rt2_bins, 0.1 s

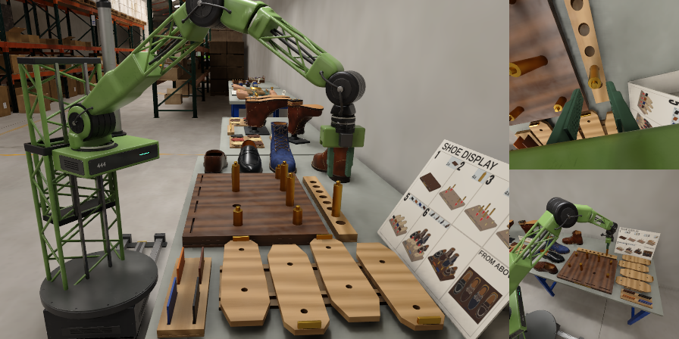R 1038 87 145, 0 0 -100, 80 60 0, 40. Base. Camera 1383 -893 467, -51 81 -29, 84 54 1

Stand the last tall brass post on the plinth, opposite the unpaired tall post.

0 128 128 123 128 128 128 157 128 128 128
